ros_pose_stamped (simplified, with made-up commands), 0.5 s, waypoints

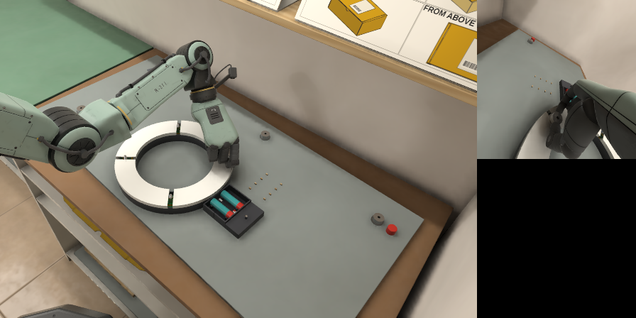R 656 -84 808, 0 0 -100, -34 -94 0, 11, tips 22 35 129, 23 76 131, 8 54 75, -13 52 67. Base. Camera 168 -549 1510, 53 45 -72, 68 -73 5
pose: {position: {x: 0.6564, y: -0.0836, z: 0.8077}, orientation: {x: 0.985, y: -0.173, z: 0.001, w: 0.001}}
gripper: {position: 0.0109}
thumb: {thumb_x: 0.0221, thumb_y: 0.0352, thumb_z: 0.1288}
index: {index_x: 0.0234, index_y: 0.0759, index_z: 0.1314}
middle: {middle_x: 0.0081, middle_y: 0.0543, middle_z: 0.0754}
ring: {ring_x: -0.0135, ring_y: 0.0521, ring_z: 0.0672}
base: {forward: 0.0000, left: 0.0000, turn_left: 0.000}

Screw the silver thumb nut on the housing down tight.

pose: {position: {x: 0.6574, y: -0.0850, z: 0.8073}, orientation: {x: 1.000, y: -0.022, z: 0.000, w: 0.001}}
gripper: {position: 0.0169}
thumb: {thumb_x: 0.0220, thumb_y: 0.0302, thumb_z: 0.1288}
index: {index_x: 0.0233, index_y: 0.0802, index_z: 0.1314}
middle: {middle_x: 0.0082, middle_y: 0.0539, middle_z: 0.0756}
ring: {ring_x: -0.0135, ring_y: 0.0522, ring_z: 0.0672}
